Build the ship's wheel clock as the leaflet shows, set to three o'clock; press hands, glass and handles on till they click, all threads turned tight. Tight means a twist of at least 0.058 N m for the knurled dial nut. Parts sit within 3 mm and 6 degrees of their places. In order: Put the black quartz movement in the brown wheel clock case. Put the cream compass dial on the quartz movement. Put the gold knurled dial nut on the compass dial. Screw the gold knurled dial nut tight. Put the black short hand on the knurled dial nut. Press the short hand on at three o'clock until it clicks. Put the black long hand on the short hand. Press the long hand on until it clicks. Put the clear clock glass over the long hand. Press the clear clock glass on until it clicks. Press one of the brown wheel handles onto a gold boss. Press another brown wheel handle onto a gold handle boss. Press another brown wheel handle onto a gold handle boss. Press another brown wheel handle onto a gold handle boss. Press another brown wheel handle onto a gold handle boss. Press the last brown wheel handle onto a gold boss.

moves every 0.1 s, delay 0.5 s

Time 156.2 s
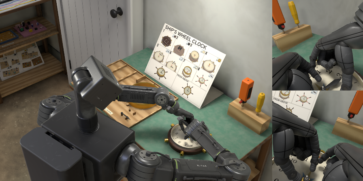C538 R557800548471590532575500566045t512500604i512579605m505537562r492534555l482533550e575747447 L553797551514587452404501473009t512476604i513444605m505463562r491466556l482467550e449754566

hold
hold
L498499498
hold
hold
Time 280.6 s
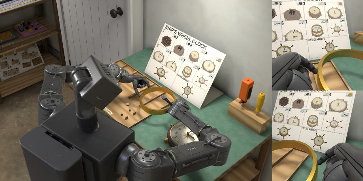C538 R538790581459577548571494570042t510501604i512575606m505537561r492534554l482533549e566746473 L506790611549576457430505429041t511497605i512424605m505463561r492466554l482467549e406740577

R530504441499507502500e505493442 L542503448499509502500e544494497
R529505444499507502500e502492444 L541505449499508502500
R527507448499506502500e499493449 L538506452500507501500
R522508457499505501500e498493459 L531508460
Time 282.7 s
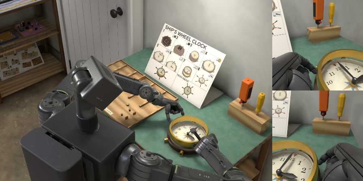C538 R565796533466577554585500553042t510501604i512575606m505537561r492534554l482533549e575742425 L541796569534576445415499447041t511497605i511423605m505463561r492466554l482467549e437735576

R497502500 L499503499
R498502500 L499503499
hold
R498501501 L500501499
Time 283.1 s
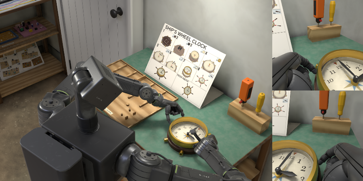C538 R566797533466577554585500553042t510501604i512575606m505537561r492534554l482533549e575743425 L542797569534576445416499446041t511497605i511423605m505463561r492466554l482467549e437737575

R498500501
hold
hold
R498500501 L499500498
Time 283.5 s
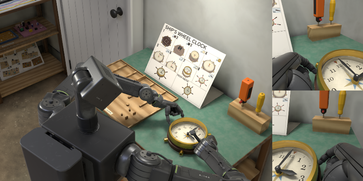C538 R565798533466577554585500553042t510501604i512575606m505537561r492534554l482533549e575743425 L541799569534576445415499447041t511497605i511423605m505463561r492466554l482467549e437738575

R498501501 L499501498
R498502501 L499502498501500500500
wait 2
L499500499500500500500
hold
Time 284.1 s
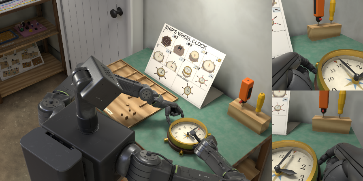C538 R566799533466577554585500553042t510501604i512575606m505537561r492534554l482533549e575744426 L542799569534576445416499446041t511497605i511423605m505463561r492466554l482467549e437738575

hold
R498500500m500500499 L499500500
R499500499t502500500i500501500m500499500 L498499501t501501500i501500500m500500501r500500501
R500500497t502499500i500503500m500500501r500500501l500500501 L497498502t501502500i501499500l500500501
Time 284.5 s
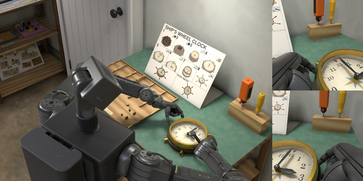C538 R566800533466577554585500553042t510501604i512575606m505537561r492534554l482533549e575744426 L541799569534576445416499446041t511497605i511423605m505463561r492466554l482467549e437738575

R501499495i501503500 L496495503501500499500t501503500i501498500m500500502
R502497493i501503500 L496489503t501502500r500501501
R502495493t501499500 L498484502
R501490495 L500484497
R500485498 L503487492
R497484503 L505492489
R494487506 L506496488
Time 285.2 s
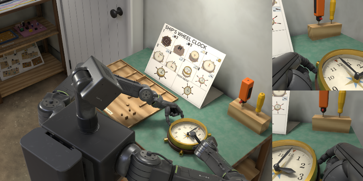C538 R566800532466577554585500553043t512501604i512577606m505536562r492534555l482533550e575744425 L541799570534576445416499446044t512499605i512422605m505463562r492466555l482467550e437738575

R492492510 L504501490
R491496511 L502503494
R493500509 L500504497
R496503505 L499505499
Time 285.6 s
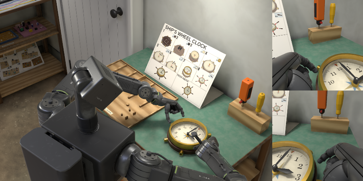C538 R567797530466577554585500553045t513500604i513579606m505537562r492534555l482533550e575743423 L541795569535576446416500446045t512500605i513421605m505463563r492467556l482467550e436735576

R498505502 L499504499
R499505500 L499505499
R499505500 L499506499
R499504500 L499507498
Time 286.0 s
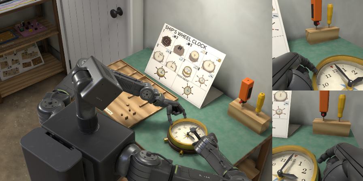C538 R565794533466577554585500553045t513500604i513579606m505537562r492534555l482533550e575742425 L543795567535576446416500446045t512500605i513421605m505463563r492467556l482467550e439733575

R499505500 L499507498i499500500
R499506500500500500500i499499500 L500507498t497500499
hold
R499505501t499501500 Lt496500499i498501500
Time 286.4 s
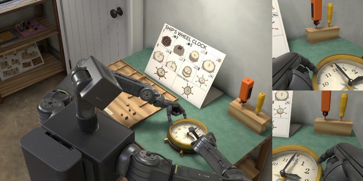C538 R564796534466577554585500553045t513500604i513579606m505537562r492534555l482533550e575743427 L543795567535576446416500446045t514500605i513421605m505463563r492467556l482467550e439734575

R499505501 Lt495499500
Rt498501500i498498499
hold
Rt497502500i498497500 Lt494499500i498500500
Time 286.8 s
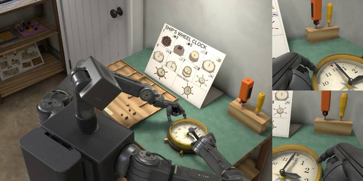C538 R564796534466577554585500553046t513499604i513580605m505537562r492534555l482533550e575744427 L543796567535576446416501446045t515500605i514421605m505463563r492467556l482467550e439735575

hold
Lt494498500
Rt497501501i499498501 Lt493500500i497498500
R499504501t496495500i498504500 L500506499t493506499i497492499
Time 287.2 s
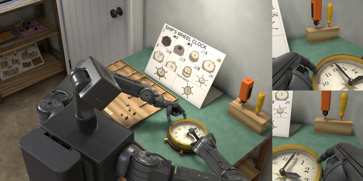C538 R564796534466577554584500554047t514499604i513580605m505537562r492534555l482533550e575744427 L543796567535576446416501446046t515501604i513422605m505463563r492467556l482467550e439735575

R499502501t496494499i499505500 L500504499i497491498
R499500501i499506499 L500502499i498490497
R499496501t496494498i499506498 L499498498i501498499
R498488500 L498490498
R497480499i500501500e502489499 L497482498i502498499e499485501
R498478499t500499500i501500501 L498478499t499502500e500484501
